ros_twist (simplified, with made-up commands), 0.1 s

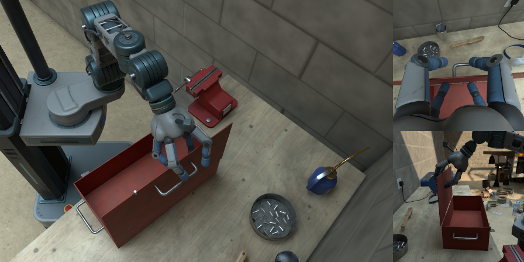R 473 -368 296, 36 -56 -75, -89 4 -46, 70, tips 0 -45 157, 44 0 158, 0 45 157, -45 0 157. Camera 422 -748 1102, 8 51 -86, 100 -5 7

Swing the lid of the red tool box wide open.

twist: {linear: {x: 0.045, y: -0.059, z: 0.026}, angular: {x: 0.00, y: 0.00, z: 0.00}}
gripper: {position: 0.071}
thumb: {thumb_x: 0.000, thumb_y: 0.000, thumb_z: 0.000}
index: {index_x: 0.000, index_y: 0.000, index_z: 0.000}
middle: {middle_x: 0.000, middle_y: 0.000, middle_z: 0.000}
ring: {ring_x: 0.000, ring_y: 0.000, ring_z: 0.000}
